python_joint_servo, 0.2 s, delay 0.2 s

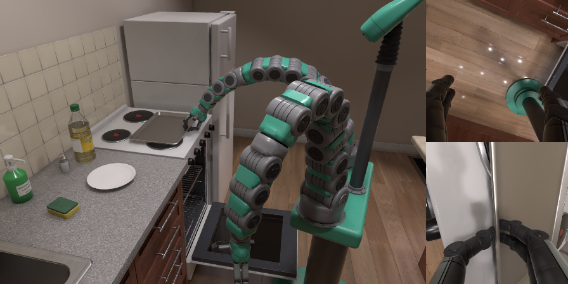R joints 3 14 -12 18 33 10 -19, 829 -52 934, 55 15 -82, 79 21 57, 0, tips 0 -6 144, 12 8 146, -12 8 146. L joints 68 6 3 31 -6 12 58, 214 633 858, 3 2 -100, 55 -84 0, 126, tips 0 75 145, 12 -74 147, -12 -74 147. Camera -48 1257 1670, 43 -78 -46, -88 -48 -1
right.servo_j([0.052, 0.240, -0.216, 0.323, 0.571, 0.172, -0.338])
right.gripper.move(0.000)
right.move_thumb(0.000, -0.006, 0.144)
right.move_index(0.012, 0.008, 0.146)
right.move_middle(-0.012, 0.008, 0.146)
left.servo_j([1.193, 0.112, 0.046, 0.535, -0.112, 0.210, 1.014])
left.gripper.move(0.126)
left.move_thumb(0.000, 0.075, 0.145)
left.move_index(0.012, -0.074, 0.147)
left.move_middle(-0.012, -0.074, 0.147)

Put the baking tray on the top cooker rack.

right.servo_j([0.053, 0.238, -0.215, 0.322, 0.570, 0.173, -0.337])
right.move_thumb(0.000, 0.013, 0.133)
right.move_index(0.012, -0.009, 0.137)
right.move_middle(-0.012, -0.009, 0.137)
left.move_index(0.012, -0.075, 0.146)
